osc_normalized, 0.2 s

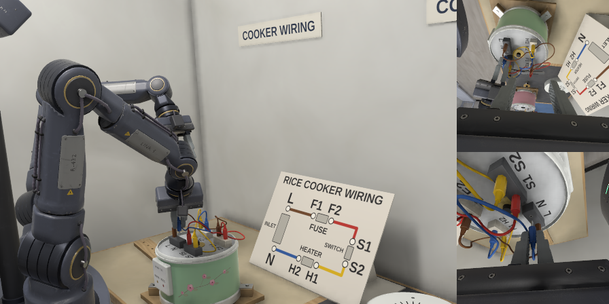R 375 -31 216, 9 54 -84, -98 18 1, 10. L 446 102 361, 7 -53 -84, 98 17 -3, 51. Base. Camera 17 -1198 606, 40 90 -17, 91 -41 -7

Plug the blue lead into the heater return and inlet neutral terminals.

[0.006, -0.001, -0.015, 0.006, -0.028, 0.014, 0.99, 0.000, 0.000, 0.000, 0.000, 0.000, 0.000, 0.07, 0.000, 0.000, 0.000]
